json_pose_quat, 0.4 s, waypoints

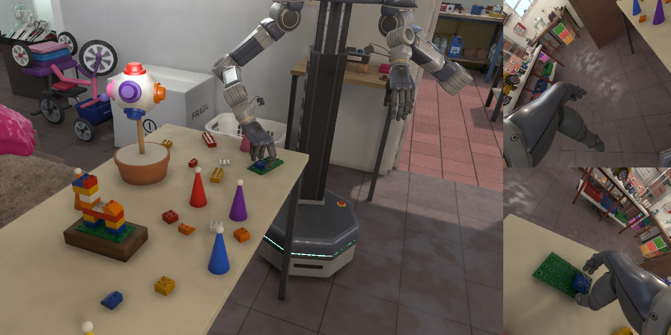R 492 -264 783, 1 0 -100, 61 79 0, 49, tips 16 14 124, 24 78 125, 7 78 125, -10 41 59, -22 40 53. L 431 147 975, -1 0 -100, -100 0 1, 96, tips 15 12 123, 21 -106 124, 4 -106 125, -13 -107 122, -28 -104 102. Base. Camera 1682 -276 1422, -87 -1 -49, -5 100 5
{"right": {"position": [0.492, -0.264, 0.783], "rotation": [0.005, 0.323, 0.946, 0.001], "gripper": 0.049, "thumb": [0.016, 0.014, 0.124], "index": [0.024, 0.078, 0.125], "middle": [0.007, 0.078, 0.125], "ring": [-0.010, 0.041, 0.059], "little": [-0.022, 0.040, 0.053]}, "left": {"position": [0.431, 0.147, 0.975], "rotation": [0.001, 0.706, -0.709, -0.003], "gripper": 0.096, "thumb": [0.015, 0.012, 0.123], "index": [0.021, -0.106, 0.124], "middle": [0.004, -0.106, 0.125], "ring": [-0.013, -0.107, 0.122], "little": [-0.028, -0.104, 0.102]}, "base": [0.000, 0.000, 0.000]}

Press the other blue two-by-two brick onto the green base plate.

{"right": {"position": [0.487, -0.290, 0.841], "rotation": [0.005, 0.374, 0.927, 0.001], "gripper": 0.056, "thumb": [0.015, 0.010, 0.124], "index": [0.024, 0.082, 0.125], "middle": [0.007, 0.082, 0.125], "ring": [-0.010, 0.041, 0.063], "little": [-0.021, 0.039, 0.059]}, "left": {"position": [0.431, 0.148, 0.975]}}
